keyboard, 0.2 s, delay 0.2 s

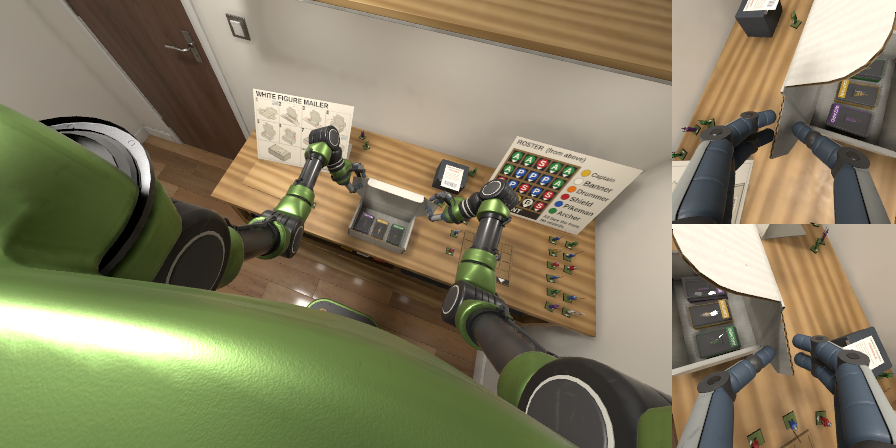R 346 818 418, -29 77 56, 57 -33 75, 19, tips 0 -18 145, 12 18 146, -12 18 146. L 90 818 523, 60 77 20, -11 33 -94, 18, tips 0 18 145, 12 -17 147, -12 -17 146. Base. Head 22 67. Camera 999, 0 92 39, 100 0 0

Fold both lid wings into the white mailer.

R> x11 thumb 0 2 0 index 0 -2 0 middle 0 -2 0 L> x14 thumb 0 -3 0 index 0 2 0 middle 0 2 0
